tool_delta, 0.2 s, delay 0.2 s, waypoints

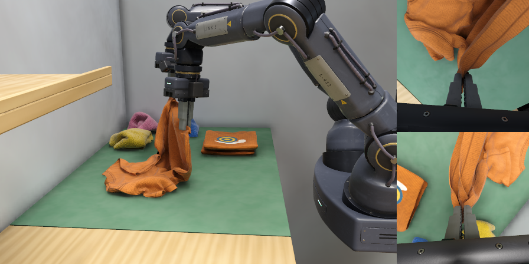R -82 202 1264, -10 99 -5, -87 -11 -47, 3. L -39 249 1038, -8 99 -7, 76 11 64, 4. Base. Camera 1192, 0 25 97, 100 2 0

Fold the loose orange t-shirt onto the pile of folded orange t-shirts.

R503511481494498518502 L496457474506503525497 B500499500
